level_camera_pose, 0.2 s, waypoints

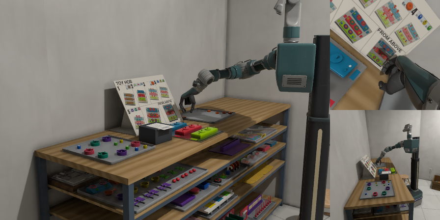R 129 409 2032, 1 100 1, -87 0 50, 28, tips 15 25 124, 24 68 125, 6 68 125, -10 40 65, -21 39 59. Base. Camera 484, 0 20 98, 100 0 0
R532602758501600501413500550028t500500500i500500500m500500500r500500500l500500500 B500500500

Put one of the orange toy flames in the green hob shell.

R539602770501600500412501547028t500499501m500501501r500500501l501500501
